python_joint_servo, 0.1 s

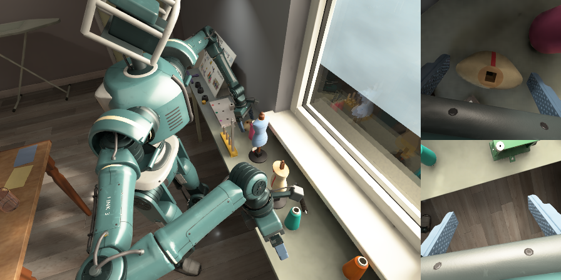R joints 88 72 -81 121 -105 86 22, 445 -319 334, 33 -7 -94, 42 -88 22, 100. L joints 67 83 -123 101 -122 19 20, 318 443 24, 30 -10 -95, -34 -94 -1, 110. Torso joints 485. Base. Camera 391 -597 941, -20 68 -71, 98 20 -8
right.servo_j([1.528, 1.250, -1.421, 2.111, -1.834, 1.504, 0.385])
right.gripper.move(0.100)
left.servo_j([1.162, 1.440, -2.146, 1.766, -2.134, 0.332, 0.357])
left.gripper.move(0.110)
torso.move(0.485)
base.move(0.000, 0.000, 0.000)

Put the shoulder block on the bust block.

left.gripper.move(0.070)
